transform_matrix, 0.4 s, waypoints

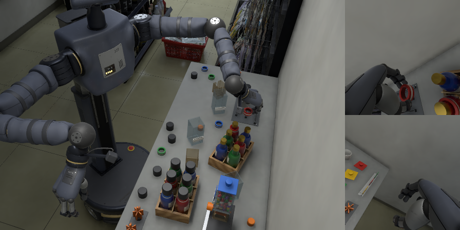R 510 -475 1092, 0 0 -100, 35 -94 0, 38, tips 15 20 125, 23 74 125, 6 74 125, -10 40 66, -22 39 60. L 627 325 997, -23 25 -94, -73 -68 0, 33, tips 15 -21 124, 24 -68 126, 6 -69 125, -10 -42 56, -22 -42 51. Base. Camera 1015 -645 1927, -47 54 -70, 75 67 2
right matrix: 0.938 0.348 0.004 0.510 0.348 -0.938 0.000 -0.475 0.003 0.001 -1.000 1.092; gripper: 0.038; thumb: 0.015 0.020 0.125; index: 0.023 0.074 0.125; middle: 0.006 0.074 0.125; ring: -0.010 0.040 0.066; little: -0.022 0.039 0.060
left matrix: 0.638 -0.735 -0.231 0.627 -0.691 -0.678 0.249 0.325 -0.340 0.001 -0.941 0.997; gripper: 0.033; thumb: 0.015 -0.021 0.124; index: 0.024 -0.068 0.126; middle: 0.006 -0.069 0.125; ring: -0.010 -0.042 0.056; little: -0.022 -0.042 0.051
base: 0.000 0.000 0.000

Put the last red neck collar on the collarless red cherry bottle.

right matrix: 0.938 0.348 0.003 0.510 0.348 -0.938 0.001 -0.475 0.003 0.000 -1.000 1.091; little: -0.021 0.039 0.060
left matrix: 0.577 -0.790 -0.207 0.682 -0.742 -0.613 0.270 0.203 -0.340 -0.003 -0.940 0.985; gripper: 0.018; thumb: 0.016 -0.039 0.120; index: 0.023 -0.059 0.123; middle: 0.006 -0.061 0.122; ring: -0.010 -0.042 0.057; little: -0.021 -0.042 0.051
